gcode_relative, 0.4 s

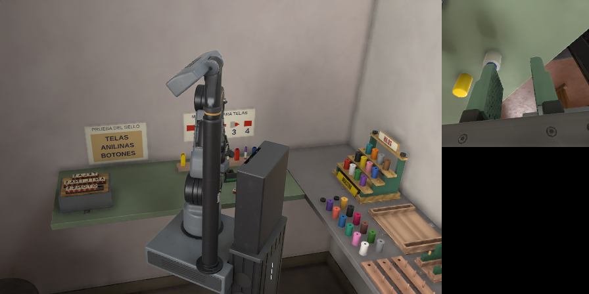R 156 -296 78, 1 1 -100, -100 2 -1, 33. Base. Camera -564 1139 1095, 39 -79 -47, -89 -45 3

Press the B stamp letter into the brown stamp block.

G91 G1 X-57.0 Y-41.8 Z-24.4 A-0.1 B-0.3 C6.9 S33.1
